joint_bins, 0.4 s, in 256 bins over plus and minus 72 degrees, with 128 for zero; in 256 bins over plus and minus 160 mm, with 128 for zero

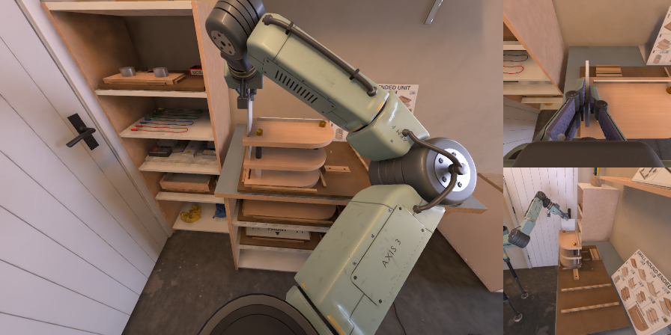R joints 49 110 -51 109 77 -97 60, 755 60 335, 76 0 -65, 0 -100 0, 5. Torso joints 600. Base. Head 5 40. Camera 241 7 490, 76 7 -64, 9 -100 0

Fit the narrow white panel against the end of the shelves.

120 129 123 110 145 117 121 0 129 128 128 128 128 128
